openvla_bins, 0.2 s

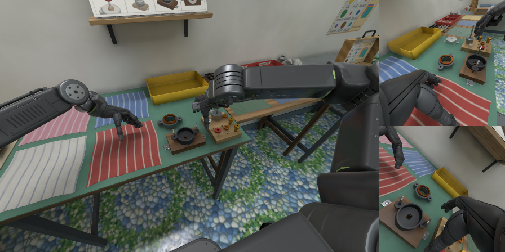R 43 -30 507, -1 70 71, -35 -67 66, 81, tips 12 -8 104, 20 86 105, 5 87 106, -8 34 55, -18 33 50. L -213 17 520, 39 87 30, -35 44 -83, 81, tips 13 10 103, 18 -89 104, 3 -90 105, -11 -90 102, -24 -88 86. Base. Head -20 45. Camera 466, 0 -71 -71

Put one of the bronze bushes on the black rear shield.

148 126 130 128 139 137 255 128 128 128 128 128 128 128 128 128 128 128 128 128 128 128 128 128 128 128 128 128 255 128 128 128 128 128 128 128 128 128 128 128 128 128 128 128 128 128 128 128 128
